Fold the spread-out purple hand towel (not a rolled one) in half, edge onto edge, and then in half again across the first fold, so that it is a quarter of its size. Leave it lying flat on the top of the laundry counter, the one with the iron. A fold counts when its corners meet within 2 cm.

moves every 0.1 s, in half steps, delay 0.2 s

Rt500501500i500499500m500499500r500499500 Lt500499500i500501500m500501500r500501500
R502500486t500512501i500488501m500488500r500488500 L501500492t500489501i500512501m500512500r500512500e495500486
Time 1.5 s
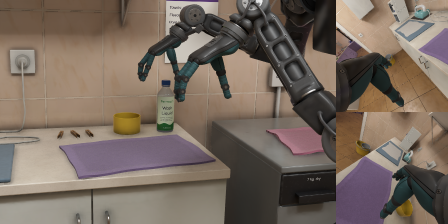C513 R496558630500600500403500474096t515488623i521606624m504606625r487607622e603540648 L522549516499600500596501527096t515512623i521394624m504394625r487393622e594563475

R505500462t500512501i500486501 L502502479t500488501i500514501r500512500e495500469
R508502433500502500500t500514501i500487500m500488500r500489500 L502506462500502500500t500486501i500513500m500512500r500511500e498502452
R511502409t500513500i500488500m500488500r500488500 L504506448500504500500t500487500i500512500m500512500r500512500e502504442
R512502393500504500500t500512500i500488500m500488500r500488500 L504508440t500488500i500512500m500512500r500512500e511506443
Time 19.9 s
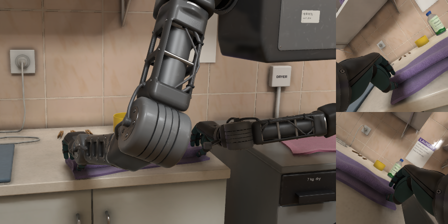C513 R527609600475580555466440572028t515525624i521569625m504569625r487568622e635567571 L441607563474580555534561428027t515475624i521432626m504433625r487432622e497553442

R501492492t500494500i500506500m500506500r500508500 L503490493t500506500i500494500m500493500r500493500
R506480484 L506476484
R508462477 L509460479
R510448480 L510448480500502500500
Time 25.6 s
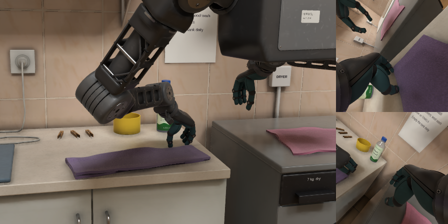C513 R566580637496599510456490589043t515518624i521576625m504576625r488577622e670534598 L512610626485592537413505451043t515482624i521424625m504424625r487424622e466552515

L524484475468504493500
L534494466467504494500
L546498455468504493500
L552500448469504495500
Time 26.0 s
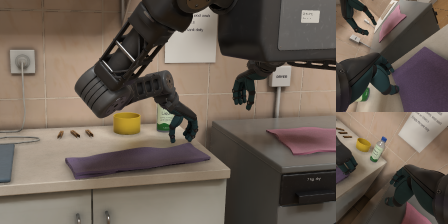C513 R566580637496599510456490589043t515518624i521576625m504576625r488577622e670534598 L515605622489597521412500452043t515482624i521424625m504424625r487424622e465550519

L543500457475502496500
L531500471483502497500
L516502484
hold
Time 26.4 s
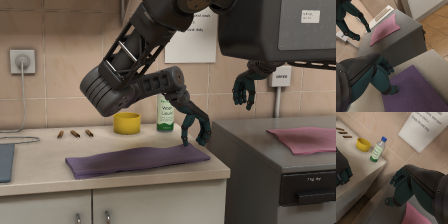C513 R566580637496599510456490589043t515518624i521576625m504576625r488577622e670534598 L525605611493600500411494455043t515482624i521424625m504424625r487424622e468550522

hold
hold
L498504501499500498500
L498514501
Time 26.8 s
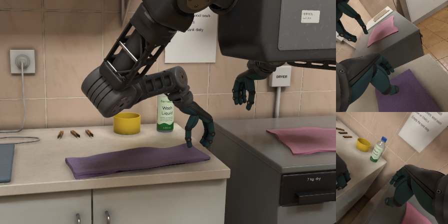C513 R566580637496599510456490589043t515518624i521576625m504576625r488577622e670534598 L527606609493600497410493456043t515482624i521424625m504424625r487424622e468550522

L498522501
L499526498
L499524498
L497520500
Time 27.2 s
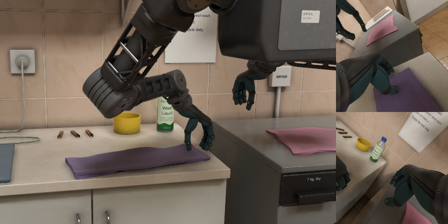C513 R566580637496599510456490589043t515518624i521576625m504576625r488577622e670534598 L527609609494600496410493456043t515482624i521424625m504424625r487424622e469551522

L497514500
L497512500
hold
L498508497
hold
